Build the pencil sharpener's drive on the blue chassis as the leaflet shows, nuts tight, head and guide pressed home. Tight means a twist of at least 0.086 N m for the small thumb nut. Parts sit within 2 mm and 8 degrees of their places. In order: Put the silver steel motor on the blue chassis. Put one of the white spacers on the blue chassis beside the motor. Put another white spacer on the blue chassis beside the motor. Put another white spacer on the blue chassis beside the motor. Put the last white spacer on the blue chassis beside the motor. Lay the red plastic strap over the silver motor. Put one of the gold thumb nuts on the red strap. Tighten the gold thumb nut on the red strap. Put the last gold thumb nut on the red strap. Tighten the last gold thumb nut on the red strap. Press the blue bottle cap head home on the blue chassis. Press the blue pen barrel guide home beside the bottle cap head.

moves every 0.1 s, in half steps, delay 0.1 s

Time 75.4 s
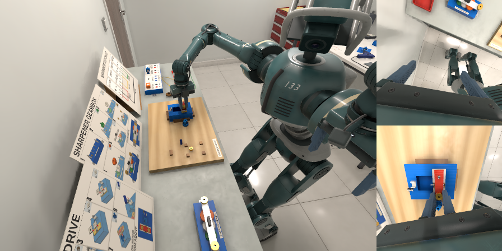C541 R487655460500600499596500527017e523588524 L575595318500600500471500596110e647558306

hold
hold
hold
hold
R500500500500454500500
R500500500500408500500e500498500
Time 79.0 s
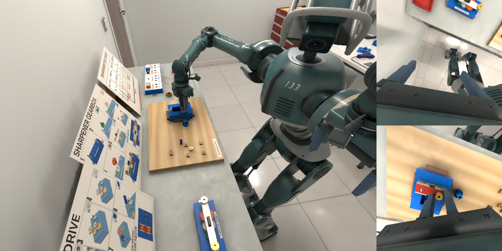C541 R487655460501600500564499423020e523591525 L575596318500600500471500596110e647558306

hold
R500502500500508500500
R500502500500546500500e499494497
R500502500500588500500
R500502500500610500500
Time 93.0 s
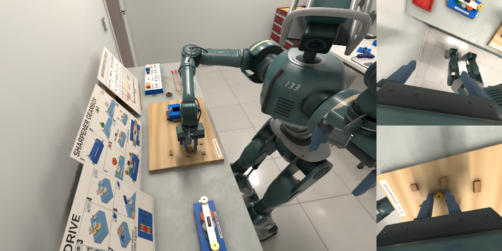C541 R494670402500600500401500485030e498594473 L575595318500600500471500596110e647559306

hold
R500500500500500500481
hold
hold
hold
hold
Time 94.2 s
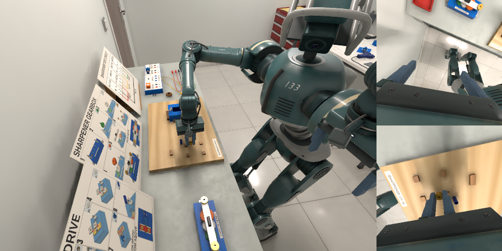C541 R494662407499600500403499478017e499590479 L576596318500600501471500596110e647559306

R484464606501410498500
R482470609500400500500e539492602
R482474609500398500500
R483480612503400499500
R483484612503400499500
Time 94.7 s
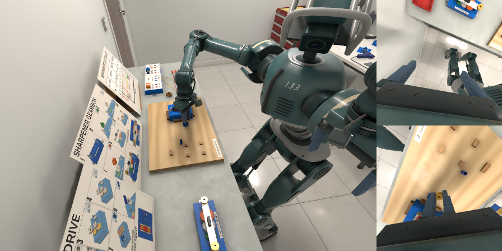C541 R490652434500600499449499414017e509588507 L575595318500600501471500596110e647559306

R482488609500400500500
R483492608500404500500
R485498595503416499500
R486502578503432499500
R492508554502460501500
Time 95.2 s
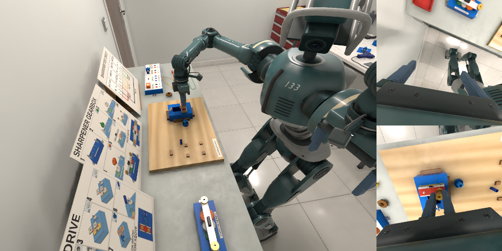C541 R486650463500600499532499405017e524593527 L576595318500600501471500596110e647559306

R495512533
R497510516
hold
hold
hold
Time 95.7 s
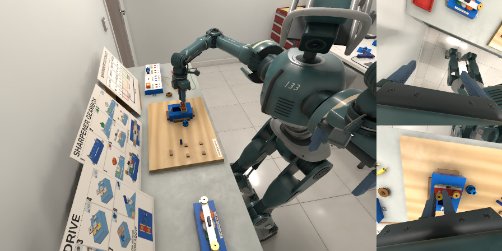C541 R485652471500600500548500412017e529595531 L575595318500600500471500596110e647559306

R501502498
R503504499501502498500
R503506499
R500506500500502500500
R500508500
R500508500
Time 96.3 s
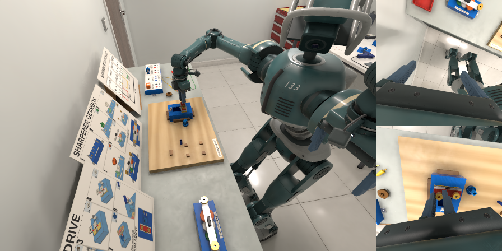C541 R485653471501600500547500411017e529596531 L575595318500600500471500596110e647558306

R500508500e500496500
R500508500e500496500
R500506500e500498500
hold
R500500500
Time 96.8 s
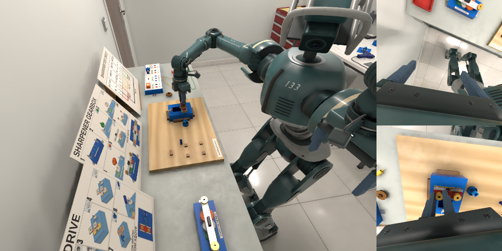C541 R485655471500600500546500411017e529595531 L576595318500600500471500596110e647558306

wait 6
R500502500500506500500
R500502500500544500500
R500502500500582500500
R500502500500602500500
R500502500500606500500
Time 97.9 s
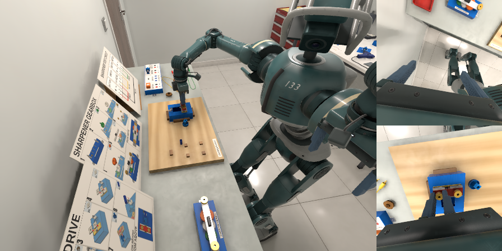C541 R485655471501600500517500402017e529595531 L575595318500600500471500596110e647558306

R500502500500606500500
R499502502500606500500e502496501
R501502503501606498500
R502502501503608499500
R502502501503608499500
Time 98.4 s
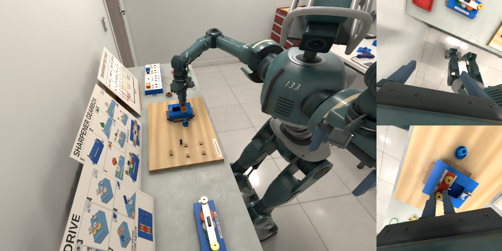C541 R485655471501600499429500430017e529595531 L576595318500600500471500596110e647558306

R502502501502606501500
R502500501500606500500e502496501
R502500501500606500500
R500502500501606498500
R502502501501606498500
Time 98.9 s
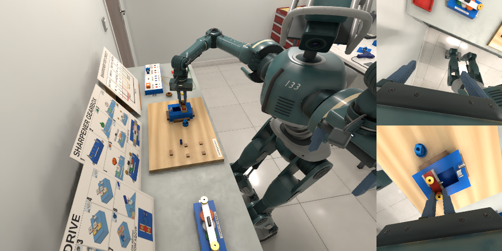C541 R485655471500600499402500520017e529595531 L575595318500600500471500596110e647558306

R502500501501608498500
R502500501500608500500e501492498
R502500501503606499500
R502500501503606499500
R500502500500606500500
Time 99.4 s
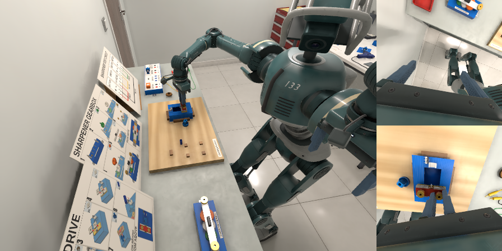C541 R485655471501600500462501593017e529595531 L575596318500600500471500596110e647558306

R500502500500606500500
R500502500502606501500
R502500501503606499500
R503500499501606498500e500496500
R502500501500608500500
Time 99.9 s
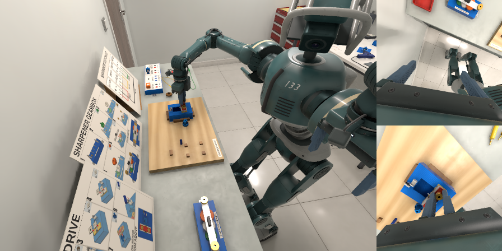C541 R485655471501600500555500583017e529596531 L575595318500600500471500596110e647558306

R500500500502608501500
R500500500503606499500
R500500500501606498500e497494496
R500500500500600500510
R502500501500564500508
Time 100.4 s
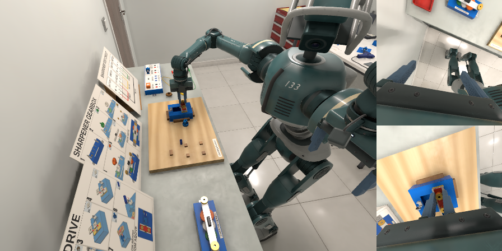C541 R485655471501600500600499501017e529595531 L575596318500600500471500596110e647558306

hold
hold
R498500499500500500500
hold
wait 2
R500500500500456500500
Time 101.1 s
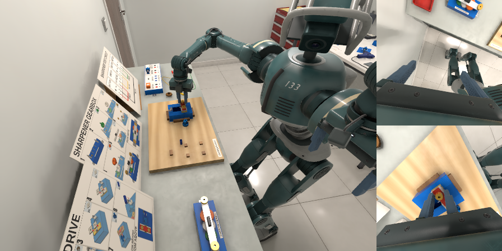C541 R485655471501600499596499472025e529595531 L575595318500600500471500596110e647558306

R500500500500412500500
R500500500500392500500
R500500500500392500500
R500500500500392500500e500496500
R500500500498392499500
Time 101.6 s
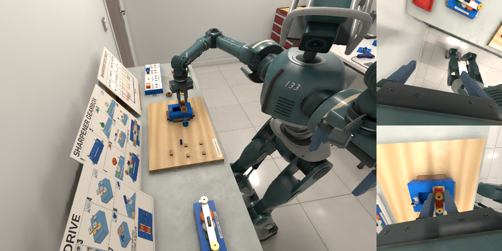C541 R485655471501600500591499542025e529596531 L575595318500600500471500596110e647558306

R500500500498392499500
R502500501500392500500
R500500500499392502500
R500500500498392499500e502494501
R500500500498392499500
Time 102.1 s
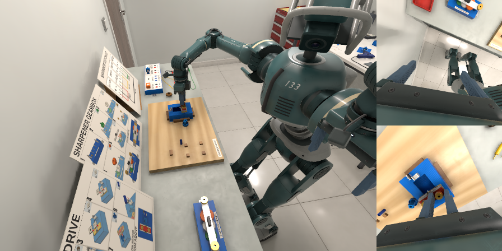C541 R485655471501600500515500599025e529596531 L575595318500600500471500596110e647558306

R498498499500392500500
R500500500500392500500
R500502500500392500500
R500500500498394499500
R500500500498392499500e502496501
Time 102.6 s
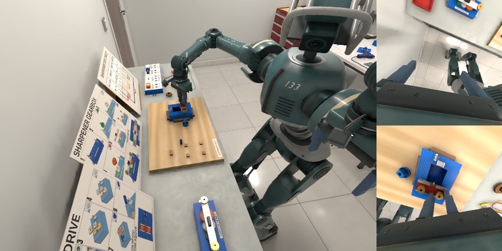C541 R485655471501600500425500567025e529595531 L575595318500600500471500596110e647558306

R500500500498392499500
R500500500500392500500
R500500500500392500500
R500500500498392499500
R500500500498392499500
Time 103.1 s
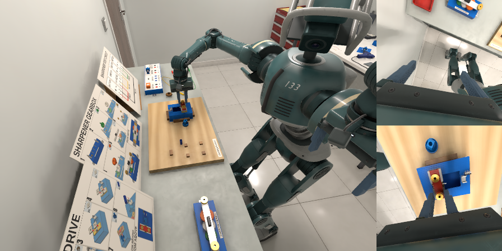C541 R485655471501600500403501474025e529596531 L575595318500600500471500596110e647558306

R500500500498392499500e502494501
R500500500500392500500
R500500500500392500500
R500502500498392499500
R500500500498392499500
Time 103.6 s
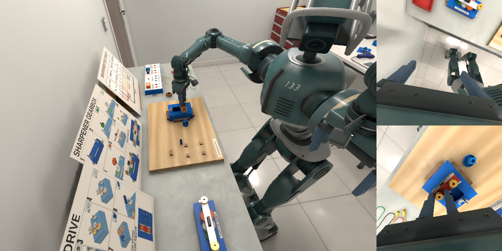C541 R485655471501600500469500405025e529595531 L575595318500600500471500596110e647559306

R500498500500392500500
R500500500500400500485e500496500
R500500500499436502500
R498500499499482502500
R500500500500542500500
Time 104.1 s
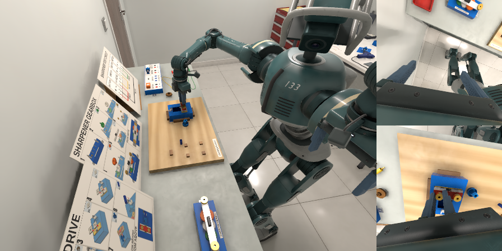C541 R485655471500600500552500414017e529595531 L575595318500600500471500596110e647558306

R500500500500590500500
R500500500500610500500
R500500500500614500500e502494501
R500500500500614500500
R500500500500614500500
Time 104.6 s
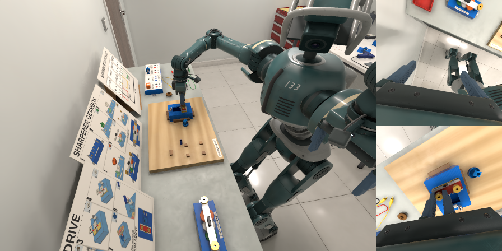C541 R485655471500600499482500402017e529596531 L575596318500600500471500596110e647558306

R500500500500614500500
R500500500500614500500
R500500500500614500500
R500500500500612500500e497494496
R500500500500612500500
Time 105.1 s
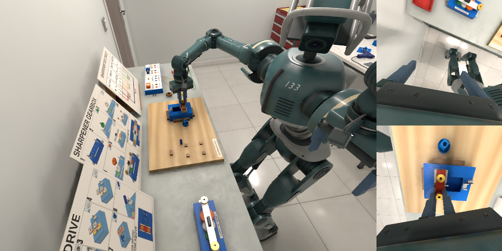C541 R485655471500600499406500466017e529596531 L575595318500600500471500596110e647558306

R500500500500614500500
R500500500500614500500
R502500501500614500500
R502500501500614500500
R502500501501614498500e500496500
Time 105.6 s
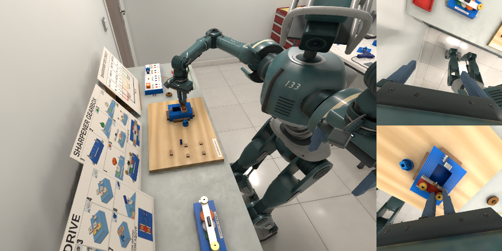C541 R485655471500600500423500564017e529596531 L575596318500600500471500596110e647558306

R500500500501614498500
R500500500500614500500
R502500501500614500500
R502500501500614500500e502496501
R500500500500614500500
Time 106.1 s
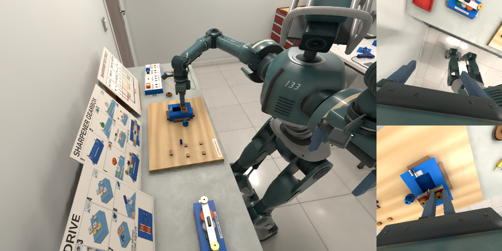C541 R485655471500600500517500599017e529596531 L575595318500600500471500596110e647558306

R501500498500614500500
R500500500501614498500
R500500500501612498500e500494500
R500500500500612500500
R500500500500606500510
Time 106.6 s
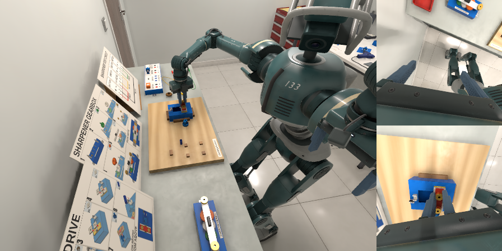C541 R485655471500600500594500535017e529595531 L575596318500600500471500596110e647558306

R500500500500568500508
R500500500500526500500
hold
hold
hold
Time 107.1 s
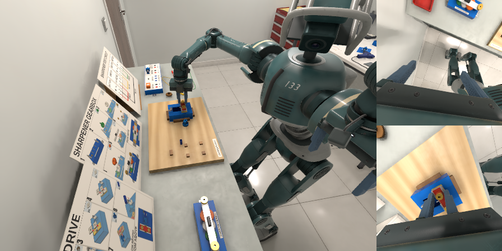C541 R485655471500600500599500485025e529595531 L575595318500600500471500596110e647558306

R500500500500454500500
R500500500500408500500
R500500500500388500500
R500500500500386500500e502492501
R500500500500386500500
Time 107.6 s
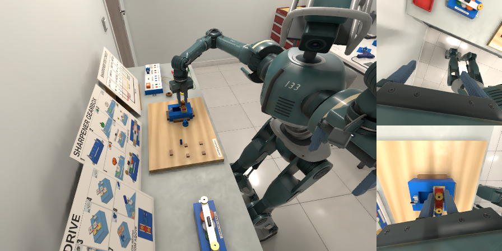C541 R485655471500600500589500547025e529596531 L575595318500600500471500596110e647558306

R500498500500386500500
R500500500500386500500
R500500500500386500500
R500500500500386500500
R500500500500386500500
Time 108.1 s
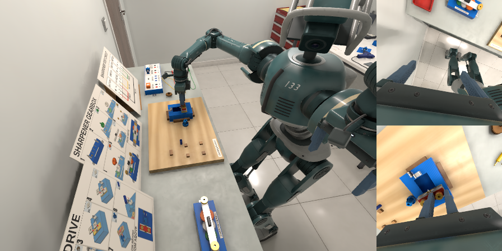C541 R485655471500600500504500600025e529595531 L575595318500600500471500596110e647558306

R500500500500386500500e500498500
R500500500500386500500
R500500500500386500500
R500502500498386499500
R500500500498386499500e502498501
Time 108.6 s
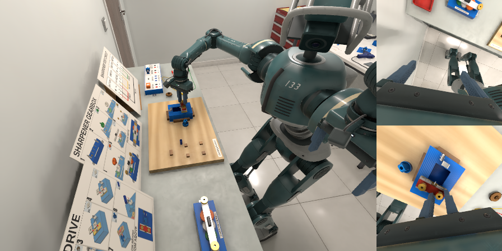C541 R485655471500600500416500554025e529596531 L575596318500600500471500596110e647558306

R500500500500386500500
R500500500500386500500
R500500500500386500500
R500500500500386500500e502494501
R500500500500386500500
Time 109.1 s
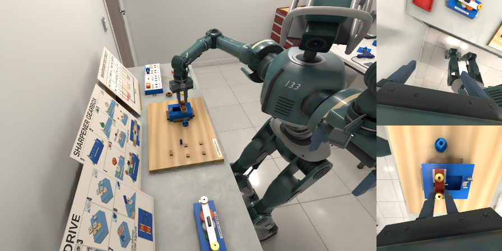C541 R485655471500600500411500454025e529596531 L575595318500600500471500596110e647558306

R499498497500386500500
R500500500500386500500
R500500500500386500500
R502500501500386500500
R500500500500386500500e502494501
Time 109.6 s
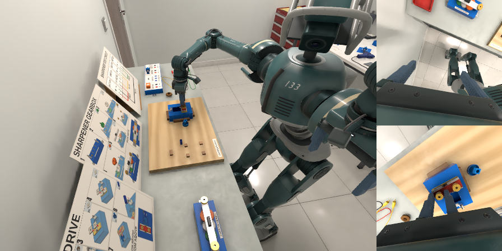C541 R485655471500600500496500400025e529596531 L575595318500600500471500596110e647558306

R500500500500394500500
R498500499500432500500
hold
hold
R500500500500500500485
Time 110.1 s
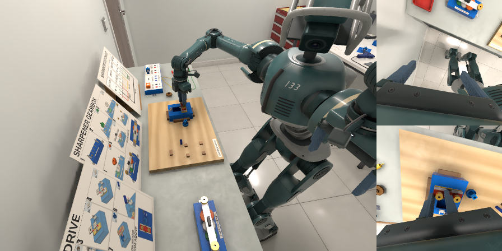C541 R485655471500600499554499416025e529595531 L575595318500600500471500596110e647558306

hold
hold
hold
R500500500500508500500
R500500500500548500500
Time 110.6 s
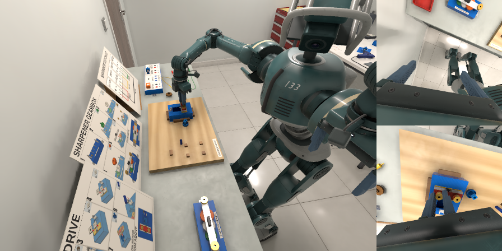C541 R485655471500600499554499416017e529595531 L575595318500600500471500596110e647558306

R500500500500590500500
R500500500500610500500
R500500500500612500500
R500500500500612500500e502492501
R500500500500614500500
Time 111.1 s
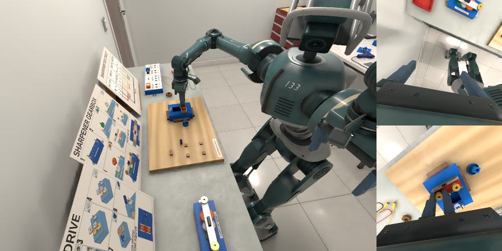C541 R485655471500600499473499404017e529596531 L575595318500600500471500596110e647558306

R500500500500614500500
R500500500500614500500
R500500500500614500500
R500500500500614500500
R500500500500614500500
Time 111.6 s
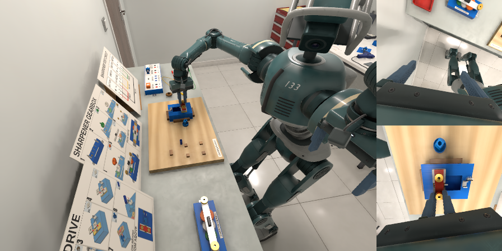C541 R485655471500600500403500475017e529596531 L575595318500600500471500596110e647558306

R500500500500614500500e500496500
R500500500500614500500
R500500500500612500500
R502500501500614500500
R502500501500614500500e502496501
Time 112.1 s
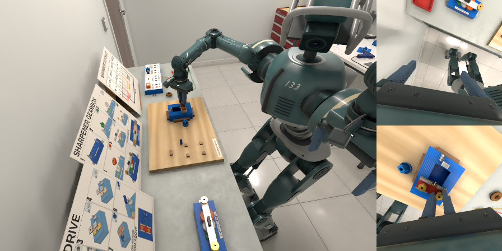C541 R485655471500600500429500571017e529596531 L575596318500600500471500596110e647558306

R500500500500614500500
R500500500500614500500
R500500500500614500500
R500500500500614500500
R500500500500614500500e500496500
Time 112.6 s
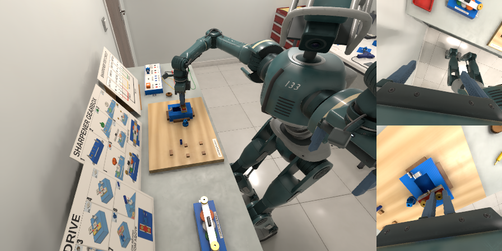C541 R485655471500600500526500597017e529596531 L575595318500600500471500596110e647558306

R500500500500614500500
R500500500500612500500
R500500500500612500500
R500500500500614500500e502494501
R500500500500608500510
